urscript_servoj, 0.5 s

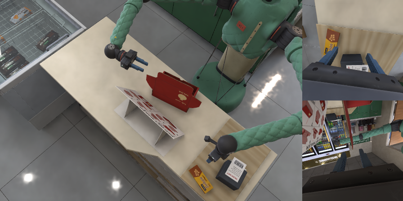R joints 88 52 -88 79 -2 78 85, 855 -250 263, -26 97 0, -96 -26 -9, 40. L joints 110 42 -113 76 -73 85 -64, 932 349 157, -1 0 -100, -100 9 1, 86. Torso joints 605. Base. Camera 1446 279 1499, -34 -26 -90, -69 72 5
servoj([1.5430, 0.9002, -1.5306, 1.3708, -0.0268, 1.3636, 1.4899]) # right
rq_move(163) # right
servoj([1.9262, 0.7262, -1.9755, 1.3335, -1.2736, 1.4775, -1.1248]) # left
rq_move(55) # left
set_torso([0.605])
set_base([0.000, 0.000, 0.0000])

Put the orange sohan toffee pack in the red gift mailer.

servoj([1.5428, 0.9033, -1.5302, 1.3763, -0.0271, 1.3612, 1.4886]) # right
servoj([1.8114, 0.5507, -1.9534, 0.8950, -1.2586, 1.4958, -1.4878]) # left
set_torso([0.607])
set_base([0.000, 0.000, 0.0005])
